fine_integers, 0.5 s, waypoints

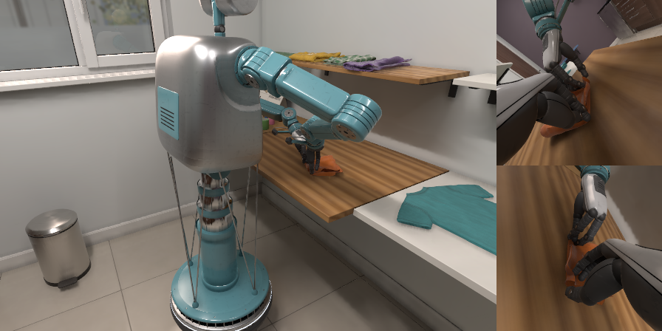R 329 -213 808, 1 -4 -100, 83 55 -1, 22, tips 15 28 124, 21 65 126, 4 65 125. L 383 -119 795, -2 -35 -94, 24 91 -34, 0, tips 11 -51 121, 20 -40 122, 4 -54 128. Base. Camera -500 -982 1328, 51 75 -41, 82 -57 -2
32890,-21344,80800,14737,27467,-461,2200,1497,2833,12419,2121,6542,12557,410,6524,12515,38258,-11887,79493,3782,30464,-5544,0,1083,-5067,12112,2014,-4047,12163,449,-5417,12768,0,0,0

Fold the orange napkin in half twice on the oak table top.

32046,-22320,80819,14524,27985,-1533,2102,1497,2746,12434,2124,6533,12559,416,6613,12523,38239,-11889,79321,3787,30490,-5520,0,2007,-7903,10411,1825,-2505,11203,457,-3664,11817,2,2,1
